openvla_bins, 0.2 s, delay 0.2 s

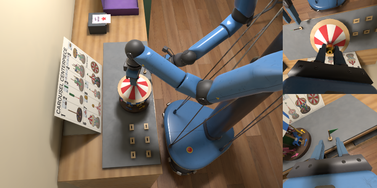R 64 -148 1230, -78 17 60, 22 -82 52, 40. L -32 -66 1024, -3 46 89, -29 84 -45, 27. Base. Camera 1090, 3 -47 -88

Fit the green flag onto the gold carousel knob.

128 128 128 128 128 128 108 128 128 128 126 167 202 0 128 128 128
